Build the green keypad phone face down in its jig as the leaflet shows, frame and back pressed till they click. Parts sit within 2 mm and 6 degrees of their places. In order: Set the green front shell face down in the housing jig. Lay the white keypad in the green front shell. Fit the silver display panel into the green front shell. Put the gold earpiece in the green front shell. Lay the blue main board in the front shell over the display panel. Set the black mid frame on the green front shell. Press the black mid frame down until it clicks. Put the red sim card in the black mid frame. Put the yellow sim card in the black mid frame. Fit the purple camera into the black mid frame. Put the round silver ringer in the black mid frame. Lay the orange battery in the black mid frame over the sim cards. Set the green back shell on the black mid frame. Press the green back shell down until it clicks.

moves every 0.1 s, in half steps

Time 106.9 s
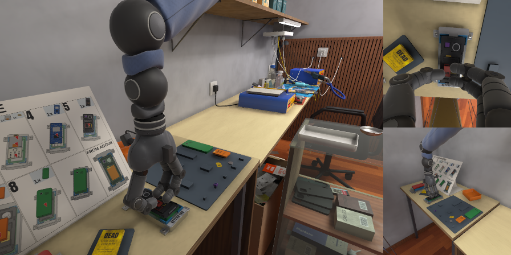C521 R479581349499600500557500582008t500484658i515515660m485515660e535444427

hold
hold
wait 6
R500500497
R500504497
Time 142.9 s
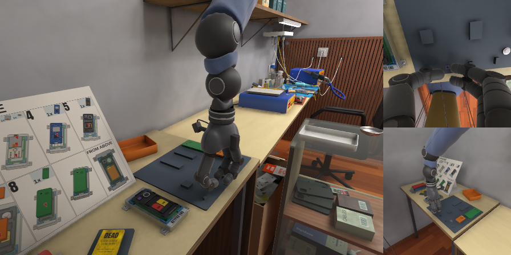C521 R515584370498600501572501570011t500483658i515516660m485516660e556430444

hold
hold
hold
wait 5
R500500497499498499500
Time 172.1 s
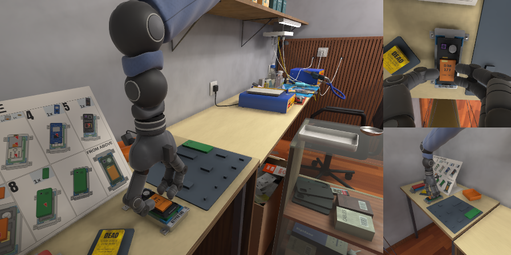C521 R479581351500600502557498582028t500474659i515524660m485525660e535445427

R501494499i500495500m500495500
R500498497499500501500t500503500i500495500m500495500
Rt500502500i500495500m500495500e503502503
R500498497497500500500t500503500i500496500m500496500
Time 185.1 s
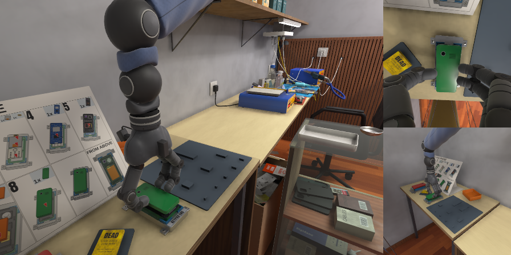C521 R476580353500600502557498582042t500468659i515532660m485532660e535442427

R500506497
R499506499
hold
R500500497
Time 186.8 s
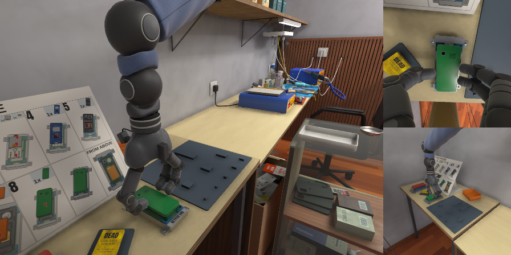C521 R476581353500600502557498582046t500465659i515534661m485534660e534443426

Rt500509500
Ri500494500m500495500
R501498499497500500500t500505500i500494500m500495500
Rt500499499i500498499m500498499
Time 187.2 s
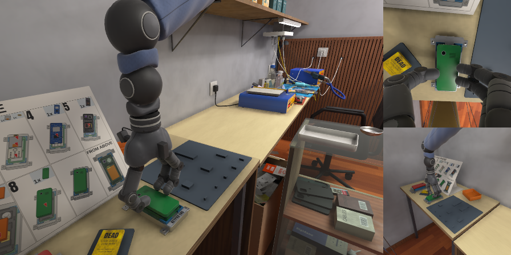C521 R476581353500600502557499582032t500473659i515527660m485528660e535443427

Rt500504497i500495498m500494498
Rt500499499i500498499m500498499
Rt500505498i500493498m500494498
Rt500499501i500501501m500500501
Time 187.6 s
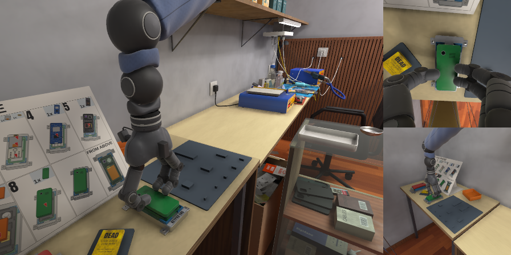C521 R476581353500600501557499582027t500474657i515523659m485524659e535443427

R500498497499500501500t500503500i500498500m500497500
R500500497t500498502i500503502m500502502
Rt500499501i500502501m500502501
R501504499
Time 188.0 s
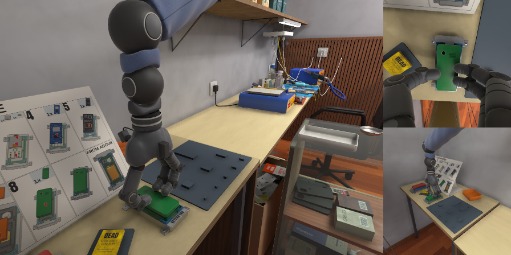C521 R476581353499600500557500582027t500475658i515524660m485523660e536443428

R500506497
R500508497
R499510499
R499514499
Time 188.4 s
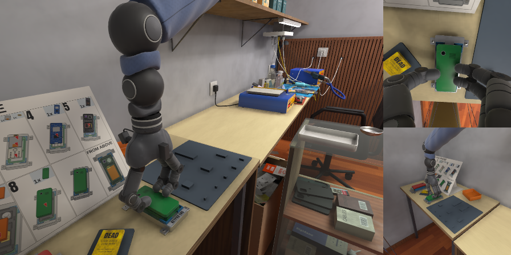C521 R476582353499600500557500582028t500474658i515524659m485524659e536444428

R499516499
R499518499t500499501
R499522499m500500502
R499526499t500499502
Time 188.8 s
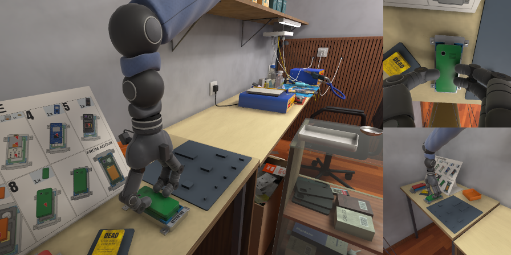C521 R476582353499600500557500582028t500474657i515524658m485525658e536445428

Rt500501502m500501502
Rt500504500i500498501m500498501
Rt500507499i500495500m500496500
Rt500509498i500493499m500493499
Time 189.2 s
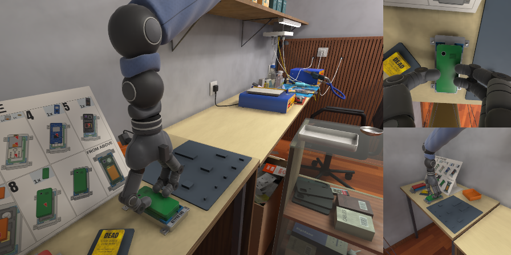C521 R476583353499600501557500582025t500477655i515523657m485524657e535445428

Rt500509498
Rt500504500
Ri500497502m500497502
R498510493t500498503i500500503m500500503
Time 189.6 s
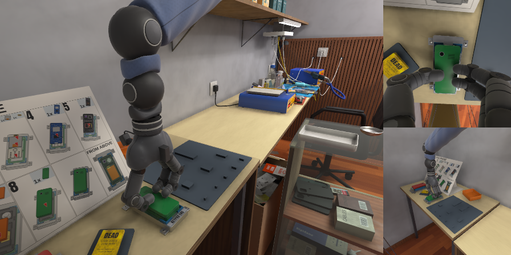C521 R476583354499600501558500582015t500483653i515520656m485521655e535445427

R498502493t500493504i500504504m500503504
R498494493t500489505i500506504m500506504
R500486494t500489504i500507504m500506504
R500480497t500491503i500506503m500506503
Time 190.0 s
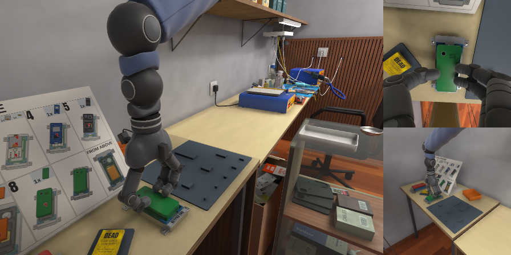C521 R476581353499600500557500582031t500473658i515526660m485526660e535444428

R501476499i500504501e504480504
R503464497502498507500t500491502i500510502m500510502
R503446497502498515500t500490509i500517515m500517515
R506426497503500527500t500486515i500512514m500512514
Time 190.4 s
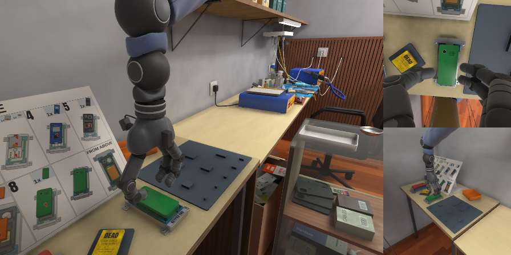C521 R476573354492600501557504582056t500462665i515540670m485540670e538438430

R511412497503500535500
R521408495505500539500t500495507i500503504m500503504
R534420493506500538500
R543446491506500538500
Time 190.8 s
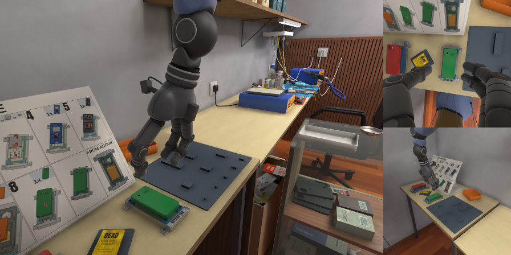C521 R481555353465593505554516583069t500454676i515545677m485545677e548427437

R549472490505500537500t500499499
R543488491504500531500t500499500
R531496493504500522500e512518514
R517500493502500513500e510508509
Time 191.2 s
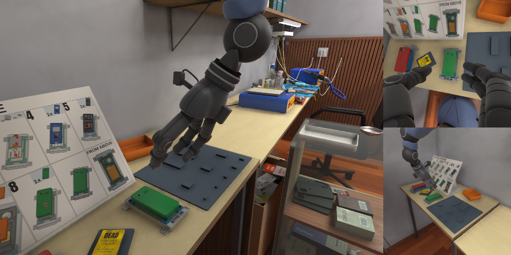C521 R488552352447584507550525583070t500453675i515545677m485545677e552428441

R508500494e509506508
hold
hold
hold
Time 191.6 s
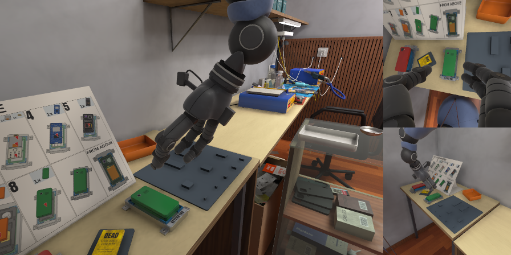C521 R489552352446584507550525583070t500453675i515545677m485545677e553428441

hold
hold
hold
hold
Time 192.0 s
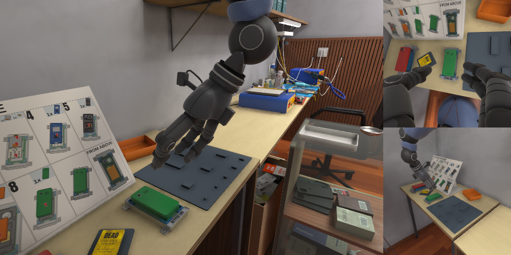C521 R489552352446584507550525583070t500453675i515545677m485545677e553428441

hold
hold
hold
hold
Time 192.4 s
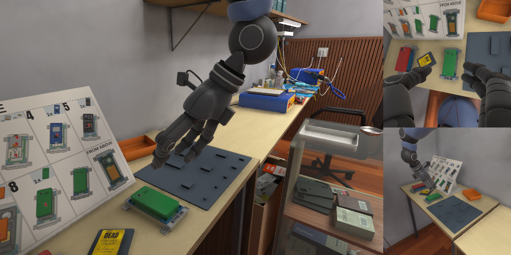C521 R489552352446584507550525583070t500453675i515545677m485545677e553428441

done
